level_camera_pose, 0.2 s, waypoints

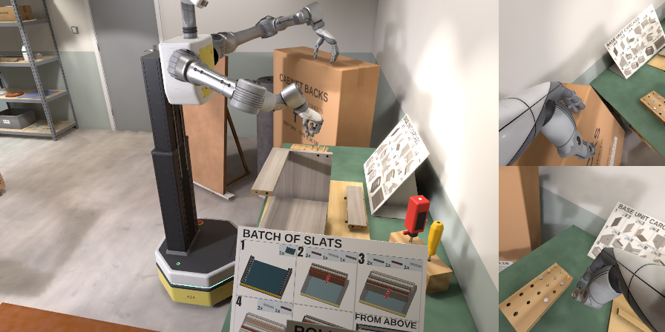R 261 611 1511, -7 97 25, 99 10 -8, 0, tips 17 41 134, 17 61 136, 7 48 69, -11 46 62. L 369 341 1859, -17 99 3, -92 -17 35, 67, tips 12 -9 134, 24 -93 136, 6 -93 135, -11 -94 131. Base. Camera 1509, -1 45 89, 100 3 0
R565653628493597525599510492000t500500500i500500500m500500500r500500500 L592585715483599503408483535067t500500500i500500500m500500500r500500500 B500500500

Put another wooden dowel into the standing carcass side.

Rt501507498i502491497m500499500r500500501 B499491503
